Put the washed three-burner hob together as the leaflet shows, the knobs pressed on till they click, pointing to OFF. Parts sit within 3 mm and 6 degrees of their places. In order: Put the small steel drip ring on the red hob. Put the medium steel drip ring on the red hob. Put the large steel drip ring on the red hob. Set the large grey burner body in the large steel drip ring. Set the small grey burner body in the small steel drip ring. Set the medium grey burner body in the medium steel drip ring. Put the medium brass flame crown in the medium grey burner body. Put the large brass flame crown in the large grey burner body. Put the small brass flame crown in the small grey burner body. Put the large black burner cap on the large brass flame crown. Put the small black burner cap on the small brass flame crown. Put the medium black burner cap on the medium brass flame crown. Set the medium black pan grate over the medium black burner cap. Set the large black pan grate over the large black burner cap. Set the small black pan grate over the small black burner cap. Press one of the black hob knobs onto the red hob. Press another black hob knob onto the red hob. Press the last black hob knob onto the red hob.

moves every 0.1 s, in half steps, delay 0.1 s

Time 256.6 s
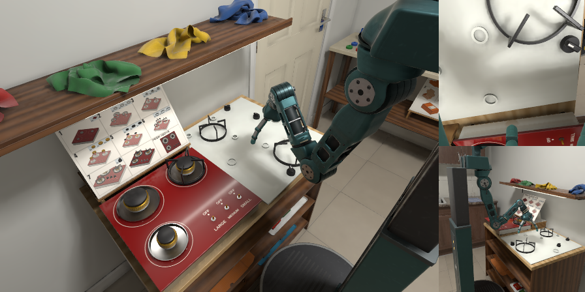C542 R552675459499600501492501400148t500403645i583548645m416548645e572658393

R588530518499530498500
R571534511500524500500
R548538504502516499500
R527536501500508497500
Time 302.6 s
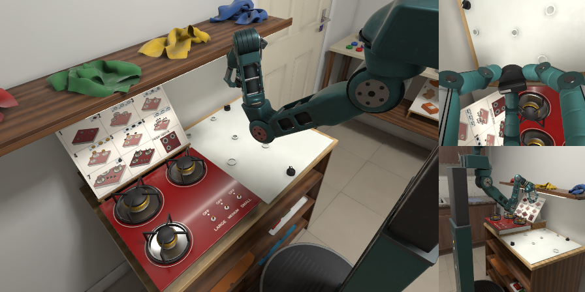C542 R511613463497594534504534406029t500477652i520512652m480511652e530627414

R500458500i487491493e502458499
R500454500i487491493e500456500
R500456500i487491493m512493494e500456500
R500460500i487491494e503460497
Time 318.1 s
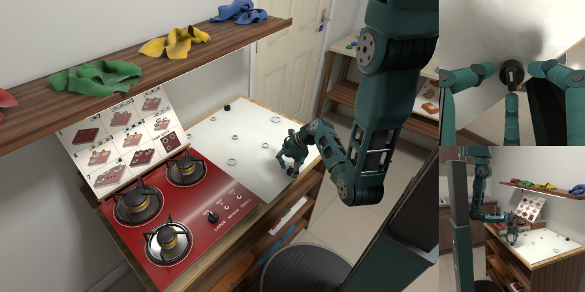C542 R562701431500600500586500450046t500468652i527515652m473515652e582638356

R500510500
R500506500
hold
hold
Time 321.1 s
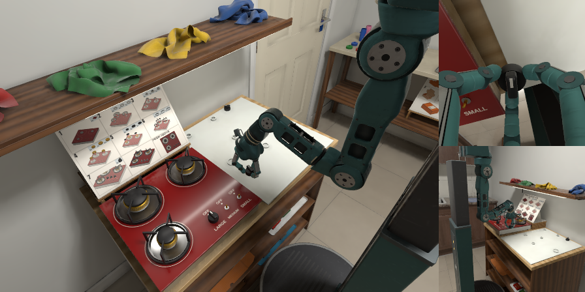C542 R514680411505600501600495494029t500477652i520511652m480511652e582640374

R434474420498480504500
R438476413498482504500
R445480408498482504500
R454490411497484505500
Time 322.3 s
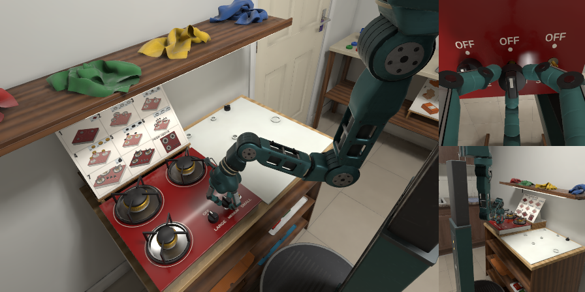C542 R495680380500600500599500515029t500477652i520511652m480511652e576640375

R500502500
R498506501500498500500
R498510501
R498512501
R500512500
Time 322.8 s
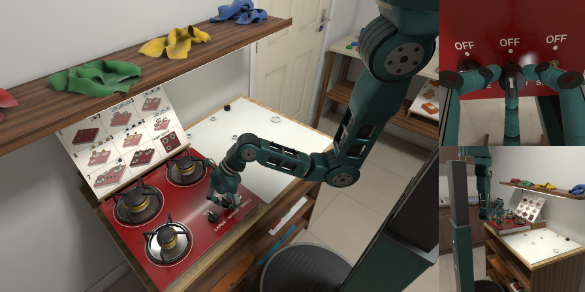C542 R495682380500600500599500516029t500477652i520511652m480511652e576640375

R500512500
R500512500
R502512499
R502512499
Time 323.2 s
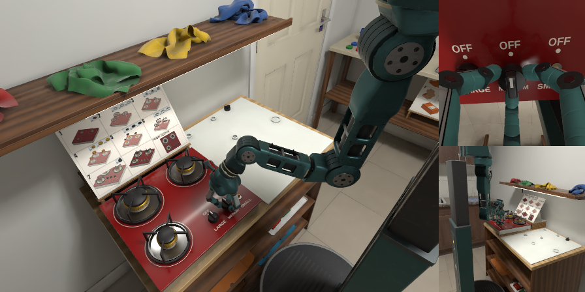C542 R495684380500600500599500516029t500477652i520511652m480511652e577640375

R500512500
R500508500
hold
hold
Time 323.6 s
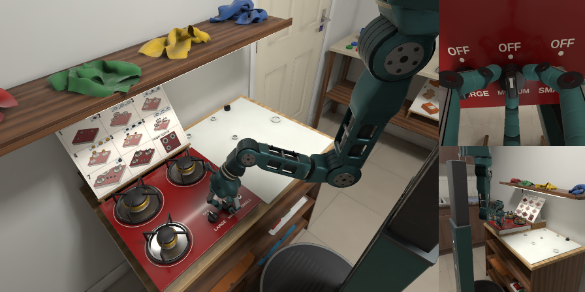C542 R495686380500600500599500516029t500477652i520511652m480511652e577640375

Rt500512495i483489491m516492492
R500502500t500522489i472483481m527485482
R500508500t500529484i464479473m535481474
R500514500i464479472m535481474
R500518500m534481475
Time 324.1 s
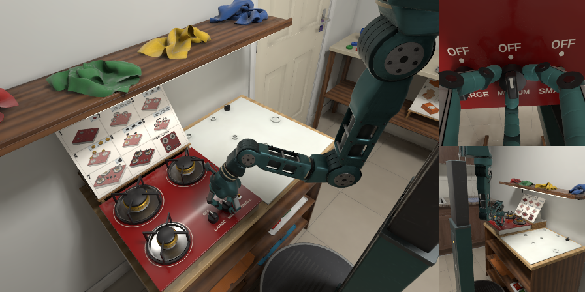C542 R495687380500600500599500516027t500478651i519511651m481511651e577640375

R502524499m534481475
R500528500i465479473m534481475
R500532500t500528484i465480474
R502534499
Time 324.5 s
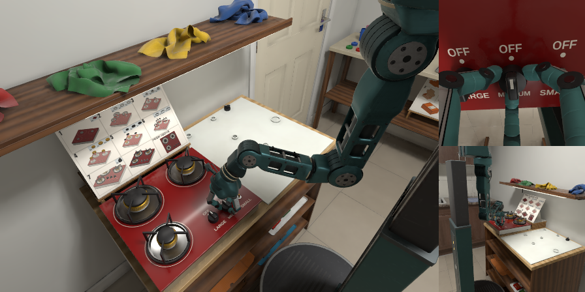C542 R495687380499600500599501516027t500479651i519511651m482511650e577639375

R502536499
hold
R501534502
R501524502
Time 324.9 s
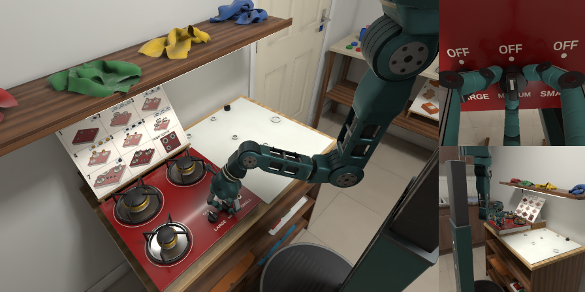C542 R495687380498600500599502516027t500479650i520511650m482511650e577640375

R503512500
R500502500
R500494500
R503492500
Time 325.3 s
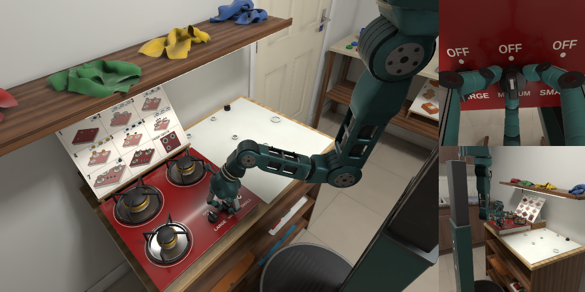C542 R495687380500600500599500516027t500479651i520511651m482511651e577640375

hold
hold
R500496500t500521489i472484482m527485483
R500498500t500508497i489494496m510494496
Rt500499500i500500501m500500501
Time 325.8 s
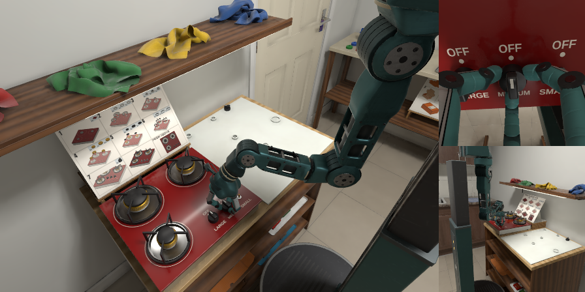C542 R495687380500600500599500516028t500478651i520512651m481511651e577640375

Rt500499500i501500500m499500500
Rt500499499i501501499m499501499
Rt500499499i501501499m499501499
Rt500497499i502501499m498501499
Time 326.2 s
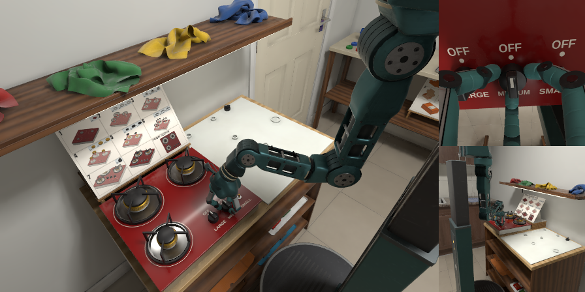C542 R495687380500600500599500516034t500475651i523513651m479512651e577640375

Rt500497500
R500498500i502501500m497501500
R500486500t500495501i504502501m495503501
R500470500501500502500i504503501m495503501
R500452503t500495501i504502501m495503501
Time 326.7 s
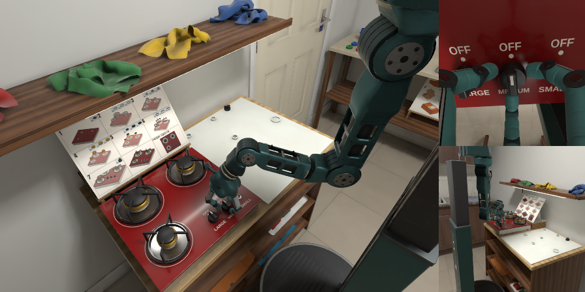C542 R495682380499600500599501516045t500469651i527515652m474515652e577640375

R500444513500504500500
R503454547502516499500t500498501
R507472580502526499500
R515494599502532499500
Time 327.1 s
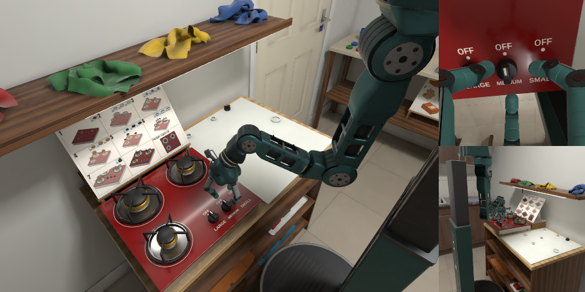C542 R496674389500600501600500506049t500467652i528516652m472516652e574639376

R517510602504534499500
R515518602504532499500
R509520602504530499500
R502520602504528499500
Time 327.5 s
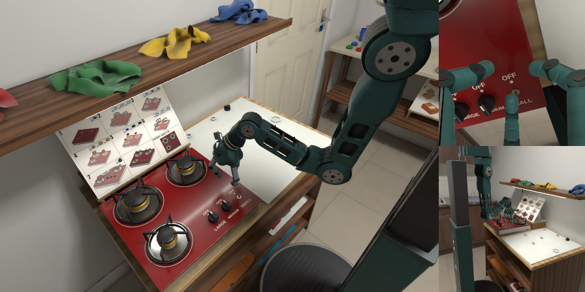C542 R498677410501600502599500483049t500467652i528516652m472516652e572639379

R496520602503528497500
R492516603503526497500
R490514604504524499500
R492512603504522499500
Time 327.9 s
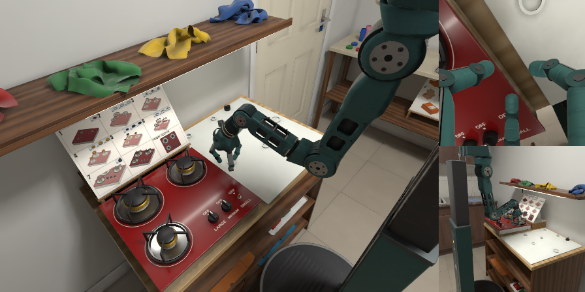C542 R497681434503600504593499463049t500467652i528516652m472516652e565638386

R492508603504520499500
R495504603504518499500
R497504603503518497500
R503506604502520499500
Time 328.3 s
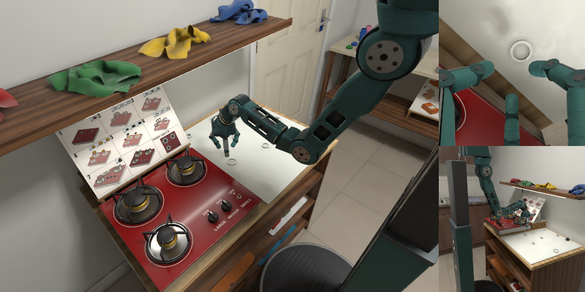C542 R496682453505600505588498452049t500467652i528516652m472516652e557633397

R507506603503518500500
R513510591503516500500
R514516574503514497500
R512522549502510499500
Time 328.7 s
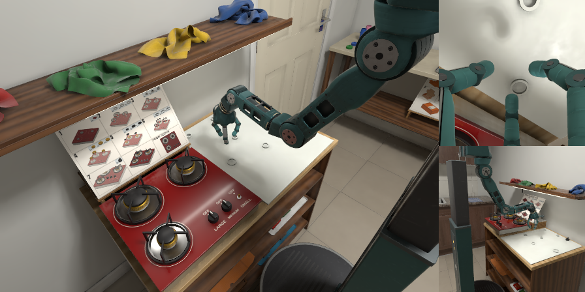C542 R498685472506600505581498442049t500467652i528516652m472516652e552628408

R509526529
R505518512503502500500
hold
hold
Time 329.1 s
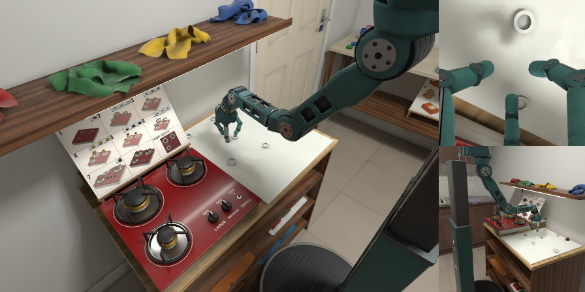C542 R500688476506600506580498440049t500467652i528516652m472516652e551626411

R500500500500500500500
hold
hold
hold
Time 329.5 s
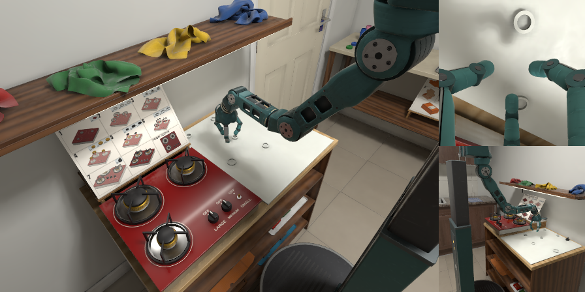C542 R500688476506600506580498440049t500467652i528516652m472516652e551626411

hold
Re500510500
Re500516500
Re500520500
Re500518500
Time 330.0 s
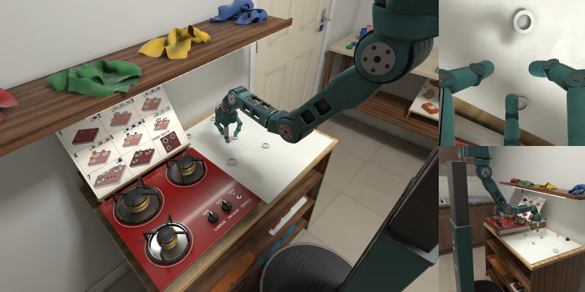C542 R500688476506600506580498440049t500467652i528516652m472516652e551629411

R500498500e500522500
Re498524501
Re498526501
Re498528501
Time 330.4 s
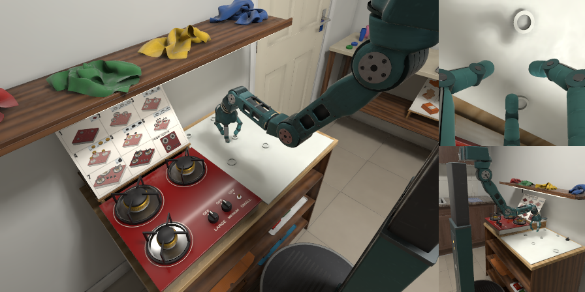C542 R500688476506600506580498440049t500467652i528516652m472516652e551634411

Re497530503
Re497532503
Re497532505
Re497534505
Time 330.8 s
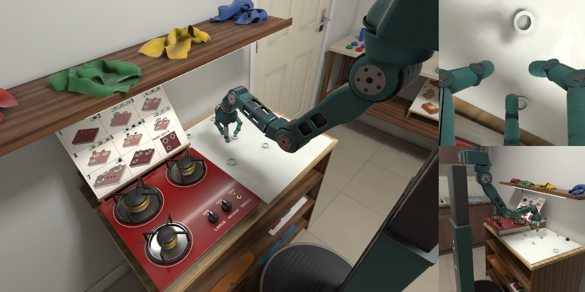C542 R500688476506600506580498440049t500467652i528516652m472516652e551640411

Re495536507
Re494536508
Re494536508
Re492534509
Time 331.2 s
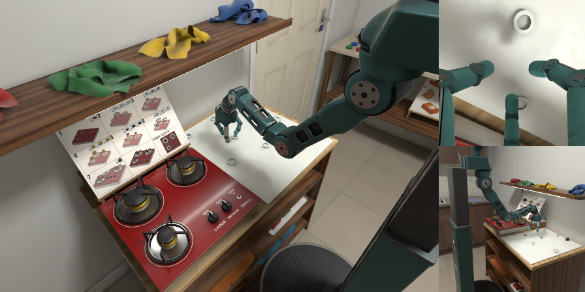C542 R500688476506600506580498440049t500467652i528516652m472516652e550648412

Re492534509
Re491534510
Re491534510
Re489532512
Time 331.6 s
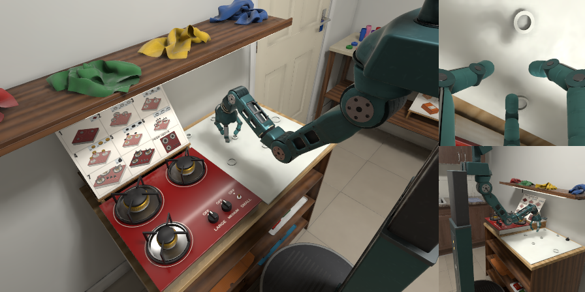C542 R500688476506600506580498440049t500467652i528516652m472516652e548655414

Re490530513
Re490530513
Re490530513
Re489530515
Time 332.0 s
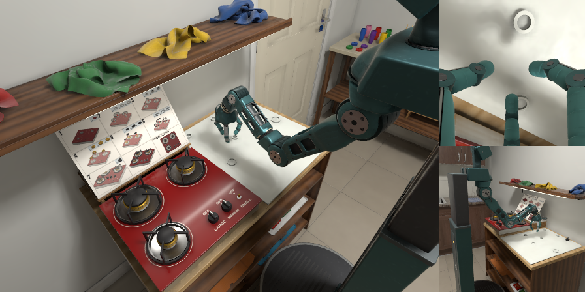C542 R500688476506600506580498440049t500467652i528516652m472516652e547662417

Re489530515
Re487528516
Re487526516
Re487526516
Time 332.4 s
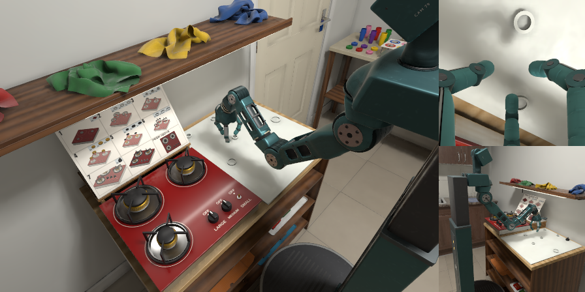C542 R500688476506600506580498440049t500467652i528516652m472516652e544668420

Re487526516
Re487524516
Re487522516
Re487522516
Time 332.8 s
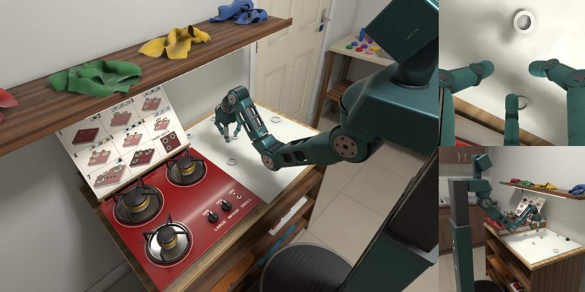C542 R499688476506600506580498440049t500467652i528516652m472516652e542673423

Re487522516
Re487520516
Re487520516
Re487518516
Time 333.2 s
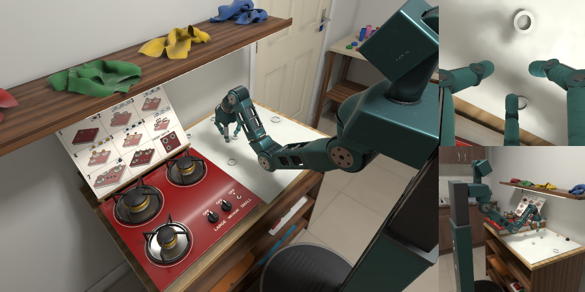C542 R500688476506600506580498440049t500467652i528516652m472516652e539677426

Re490516513
R500500500e491512510
Re492510509
Re494510508
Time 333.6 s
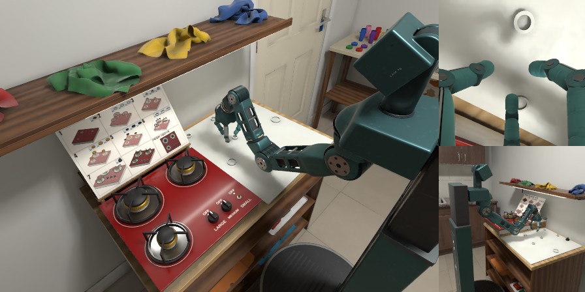C542 R500688476506600506580498440049t500467652i528516652m472516652e537680428

R500502500e495508507
Re495508507
hold
Re497504503
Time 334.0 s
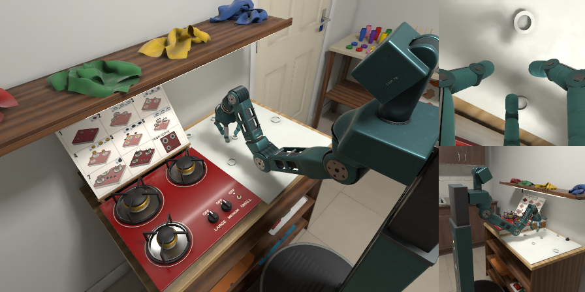C542 R500688476506600506580498440049t500467652i528516652m472516652e536682430

hold
Re497504503
hold
hold
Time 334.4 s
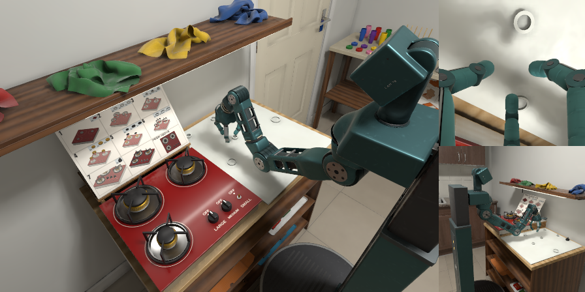C542 R500688476506600506580498440049t500467652i528516652m472516652e536682430

hold
hold
R497490505501500502500
R493478514503500503500
R486470530505502506500
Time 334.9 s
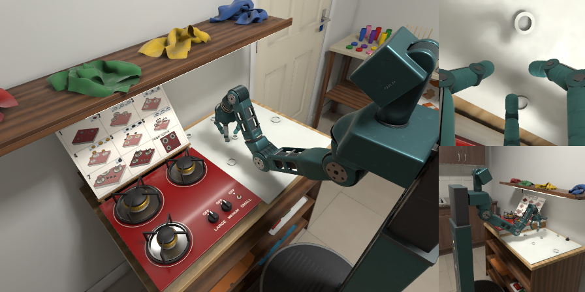C542 R498685478505600507580500440049t500467652i528516652m472516652e535680431

R480472548508504509500
R473478571511504514500
R471484587514506520500
R471492597515508521500
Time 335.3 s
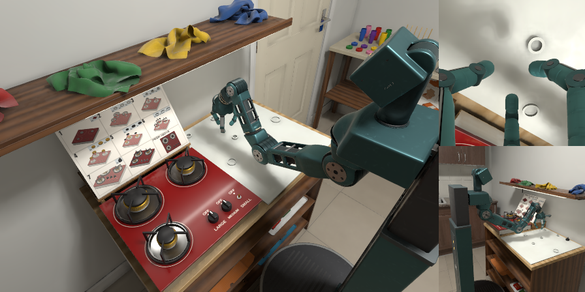C542 R493681493495599514576513437049t500467652i528516652m472516652e536674436

R475498599515510521500
R479502600518510522500
R485504601518510522500
R492502603518512522500
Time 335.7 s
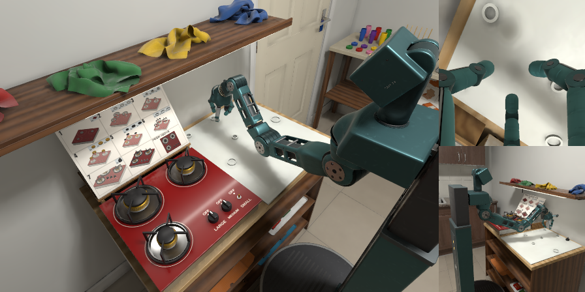C542 R488681514482595525569530434049t500467652i528516652m472516652e539670441

R500502604519514523500
R507502603521516522500
R515504602521516522500
R523504600522518523500
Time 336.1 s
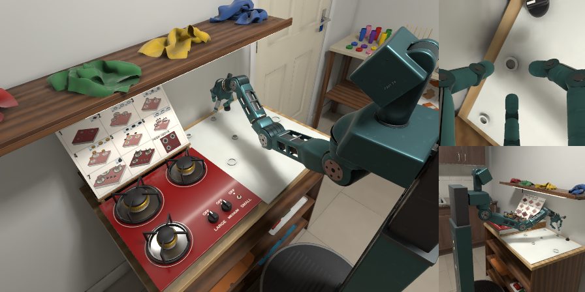C542 R490681536472587540556548432049t500467652i528516652m472516652e543665446

R532510595521518522500
R534518581520518517500
R534524566517516514500
R523534541512510511500
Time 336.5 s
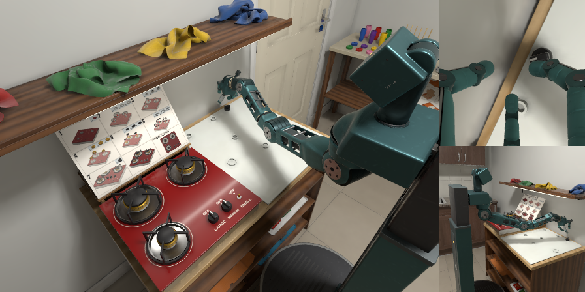C542 R495684550468579552542561433049t500467652i528516652m472516652e548662449

R514534523508506506500
R505524509
hold
hold
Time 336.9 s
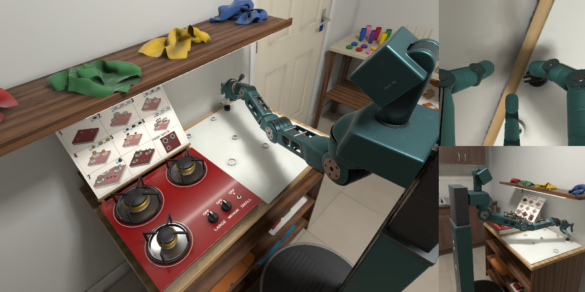C542 R497689554467576556539565434049t500467652i528516652m472516652e549663449

hold
R504520499499504498500
R506540501499506498500
R503548500500506500500
R501540502
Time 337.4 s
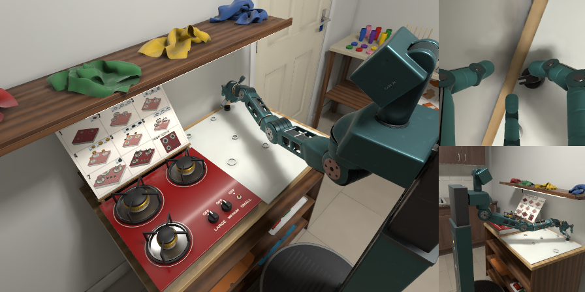C542 R498694554469577556537564433049t500467652i528516652m472516652e549664449

R500530500
R502520499
R500510500
R500506500
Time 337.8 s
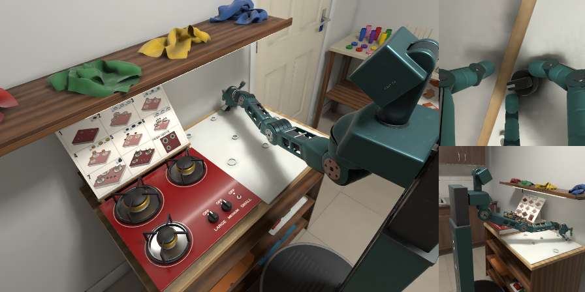C542 R498699554469576557537564433049t500467652i528516652m472516652e549665448

hold
hold
R500502500t500505500i496498500m504498500
Rm508495500
Rt500505500m505497500
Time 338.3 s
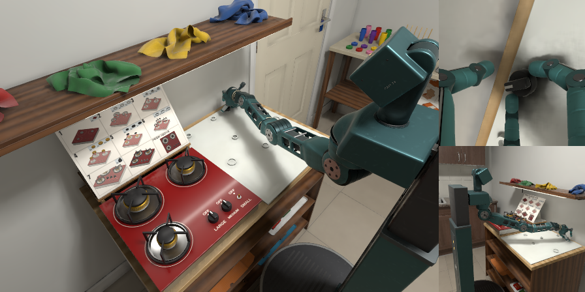C542 R498700554469576557537564433045t500469653i527515652m473516652e549664448

Rt500505500i496498500m503498500
Rt500505500i501500500m499501500
Rt500503499i496498499m504497499
Rt500505497i490494496m511494496
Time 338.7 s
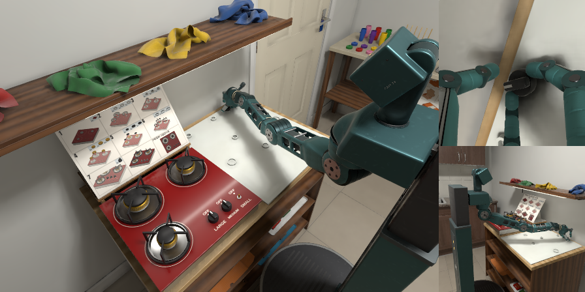C542 R498700554469576557537564433038t500475652i525515653m476514652e549664448

Rt500509495i484491493m517490493
Rt500509496i484491493m516491493
R499500498m515491493
Rt500502500
